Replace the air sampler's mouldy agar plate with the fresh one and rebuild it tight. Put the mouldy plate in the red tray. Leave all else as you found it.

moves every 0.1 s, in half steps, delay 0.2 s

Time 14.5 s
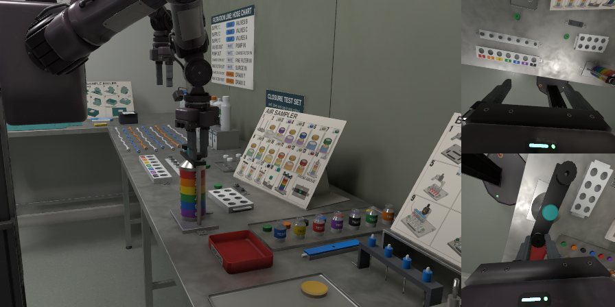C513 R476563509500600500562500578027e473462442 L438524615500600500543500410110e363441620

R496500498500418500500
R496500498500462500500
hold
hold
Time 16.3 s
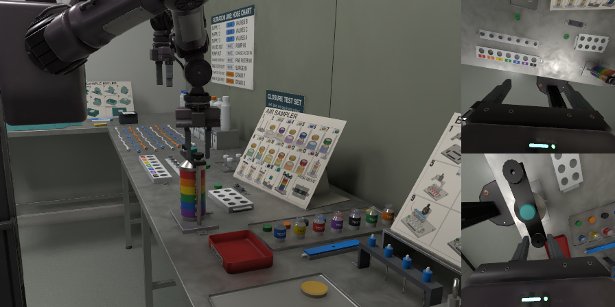C513 R475563509500600500600500503037e474466441 L438524615500600500543500410110e363441620

R499500498502604499500e503508500
R497500497502606499500
R497498497500606500500
R497498500500604500500
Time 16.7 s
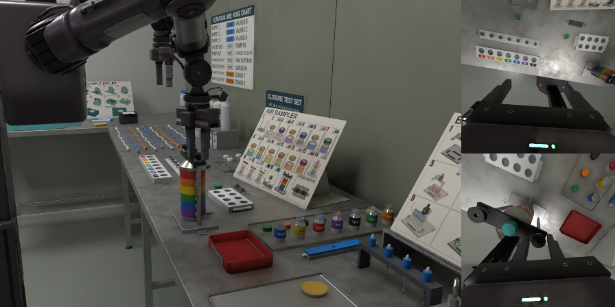C513 R475563510500600500571500430037e475468440 L438524615500600500543500410110e363441620

R498500501500604500500e501494504
R499500498501604502500e496486508
R499498498500604500500
R496498498500606500500
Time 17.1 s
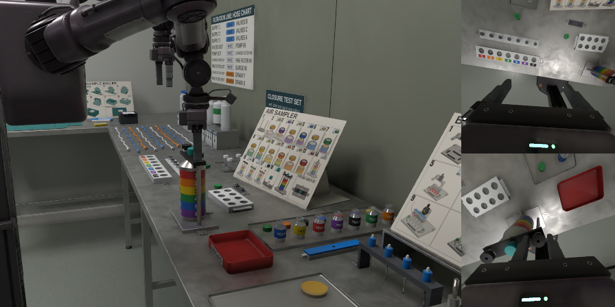C513 R475563510500600500498500400037e475470440 L438524615500600500543500410110e363441620

R497500497500606500500e504510502
R499500498500604500500e500490503
R500498500502604499500e498488507
R497498500500604500500
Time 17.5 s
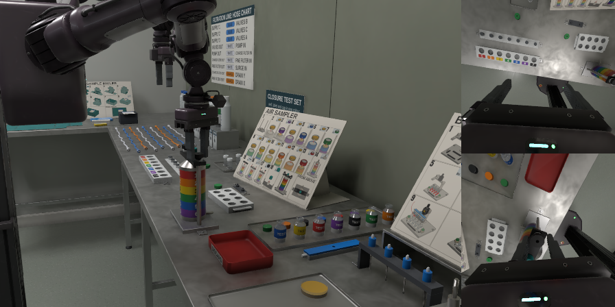C513 R475563509500600500425500433037e476471439 L438524615500600500543500410110e363441620

R496498498501604502500e503508500
R499500498501606502500e501502502
R499500498500606500482e499490506
R499498498500604500500
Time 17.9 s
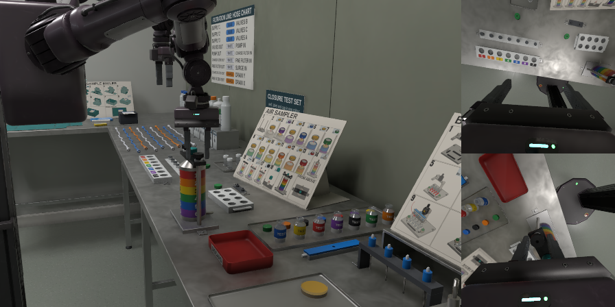C513 R475563510500600500400500507037e476470439 L438524615500600500543500410110e363441620

R497498500500596500500e503504497
R497498497500560500500
R497496497500512500500
R497496500501458502500
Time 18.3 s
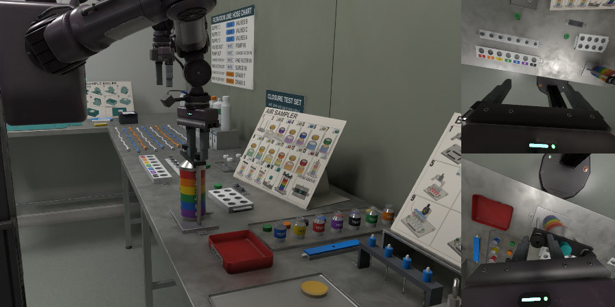C513 R475563510500600500435500576031e476470440 L438524615500600500543500410110e363441620

R497496500500414500500e498490501
R497496500502398499500
R497496500500396500490e497486505
R497496500500394500500
